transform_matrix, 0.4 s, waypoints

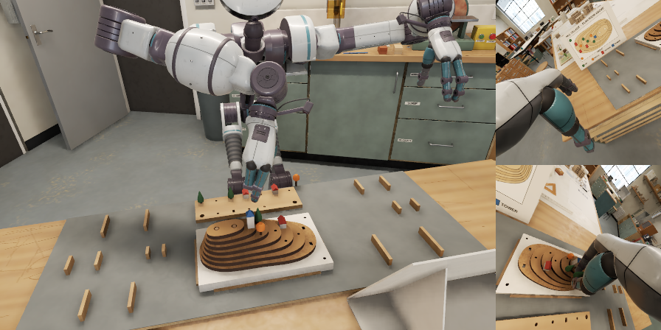R 852 -121 931, -6 -17 -98, 93 -36 1, 4, tips 21 41 153, 24 74 155, 9 56 79. L 605 474 1041, 0 0 -100, -100 0 0, 119, tips 21 14 152, 30 -130 154, 6 -130 154. Base. Camera 1500 -213 1393, -85 10 -51, 15 99 -6
right matrix: 0.352 0.934 -0.059 0.852 0.918 -0.357 -0.172 -0.121 -0.182 0.007 -0.983 0.931; gripper: 0.004; thumb: 0.021 0.041 0.153; index: 0.024 0.074 0.155; middle: 0.009 0.056 0.079
left matrix: -0.002 -1.000 0.002 0.605 -1.000 0.002 0.005 0.474 -0.005 -0.002 -1.000 1.041; gripper: 0.119; thumb: 0.021 0.014 0.152; index: 0.030 -0.130 0.154; middle: 0.006 -0.130 0.154
base: 0.000 0.000 0.000

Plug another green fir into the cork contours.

right matrix: 0.058 0.998 0.009 0.900 0.983 -0.056 -0.173 -0.093 -0.172 0.019 -0.985 0.918; gripper: 0.000; thumb: 0.022 0.049 0.151; index: 0.025 0.065 0.152; middle: 0.008 0.056 0.079
left matrix: 0.000 -1.000 0.000 0.605 -1.000 0.000 0.000 0.474 0.000 0.000 -1.000 1.041
base: 0.001 0.000 0.000
